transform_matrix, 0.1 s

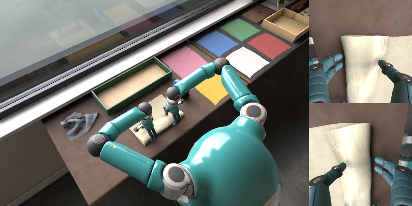R 440 -66 32, 0 0 -100, -100 -1 0, 67, tips 0 -43 146, 12 41 147, -12 41 146. L 449 105 30, -1 -1 -100, 100 0 -1, 85, tips 0 52 145, 12 -51 147, -12 -51 147. Base. Camera -69 425 1119, 49 -35 -80, -61 -79 -2
right matrix: 0.008 -1.000 -0.005 0.440 -1.000 -0.008 0.002 -0.066 -0.002 0.005 -1.000 0.032; gripper: 0.067; thumb: 0.000 -0.043 0.146; index: 0.012 0.041 0.147; middle: -0.012 0.041 0.146
left matrix: -0.005 1.000 -0.010 0.449 1.000 0.005 -0.014 0.105 -0.014 -0.010 -1.000 0.030; gripper: 0.085; thumb: 0.000 0.052 0.145; index: 0.012 -0.051 0.147; middle: -0.012 -0.051 0.147
base: 0.000 0.000 0.000

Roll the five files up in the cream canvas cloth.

right matrix: 0.009 -1.000 -0.005 0.440 -1.000 -0.009 0.001 -0.066 -0.001 0.005 -1.000 0.046; gripper: 0.070; thumb: 0.000 -0.045 0.146; index: 0.012 0.043 0.147; middle: -0.012 0.043 0.146
left matrix: -0.005 1.000 -0.009 0.450 1.000 0.005 -0.014 0.104 -0.014 -0.010 -1.000 0.044; gripper: 0.088; thumb: 0.000 0.053 0.145; middle: -0.012 -0.052 0.147
